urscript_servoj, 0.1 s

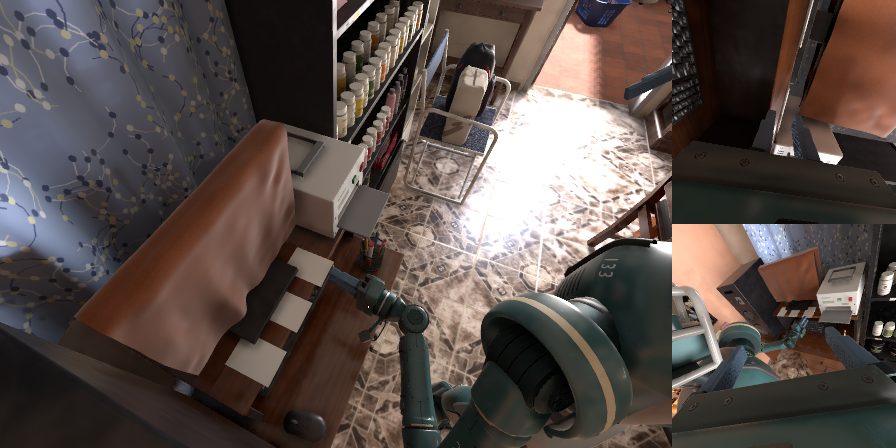R joints 85 43 -16 120 -57 82 23, 278 -100 428, 8 92 -37, 96 -17 -22, 110. L joints -28 31 -7 129 116 61 -5, 384 397 3, 80 61 -1, 1 0 100, 24. Torso joints 500. Camera 52 517 719, 55 -20 -81, -35 -94 0
servoj([1.4769, 0.7485, -0.2809, 2.0872, -0.9899, 1.4232, 0.4021]) # right
rq_move(0) # right
servoj([-0.4923, 0.5377, -0.1200, 2.2578, 2.0219, 1.0702, -0.0911]) # left
rq_move(200) # left
set_torso([0.500])

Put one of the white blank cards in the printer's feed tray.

servoj([-0.4831, 0.5443, -0.1107, 2.2476, 2.0361, 1.0634, -0.0912]) # left
